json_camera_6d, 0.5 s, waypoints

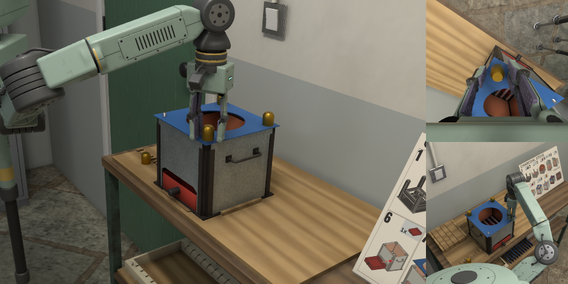R -9 -24 1040, -4 92 39, -93 -18 34, 42. Base. Camera 600, 4 -92 -39
{"arm": {"position": [-0.009, -0.024, 1.040], "rotation": [-0.378, 0.349, -0.858, -0.925, -0.178, 0.335], "gripper": 0.042}, "base": [0.000, 0.000, 0.000]}

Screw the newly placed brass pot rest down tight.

{"arm": {"position": [-0.010, -0.024, 1.040], "rotation": [0.655, 0.319, -0.685, -0.755, 0.231, -0.614], "gripper": 0.042}, "base": [0.000, 0.000, 0.000]}
